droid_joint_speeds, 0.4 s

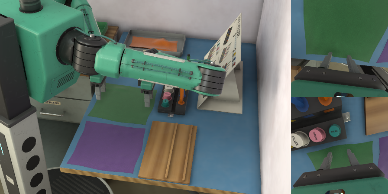R joints 75 62 -104 131 -114 75 -41, 385 -259 35, -1 0 -100, -91 -42 1, 50. L joints 83 2 -113 121 71 -74 57, 296 -63 33, 0 0 -100, -91 -41 0, 50. Torso joints 640. Base. Camera -768 -1149 1158, 63 49 -60, 62 -79 0

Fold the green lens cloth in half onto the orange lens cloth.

[-0.01, -0.01, -0.01, -0.01, -0.02, -0.01, 0.01, 0.54, -0.01, 0.00, -0.01, -0.01, -0.01, 0.01, 0.00, 0.55, 0.000, 0.000, 0.000, 0.000]
